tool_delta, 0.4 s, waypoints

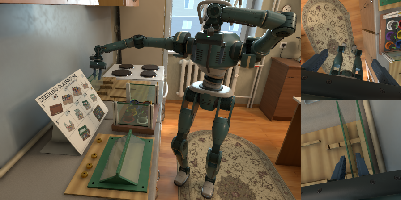R -381 485 1388, -6 91 -42, -100 -2 10, 26. L 267 218 921, 0 100 0, -87 0 49, 110. Base. Camera 596, 1 42 91, 100 -2 0

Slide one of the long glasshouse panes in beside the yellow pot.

R500500500500500500474 L500500500 B500500500
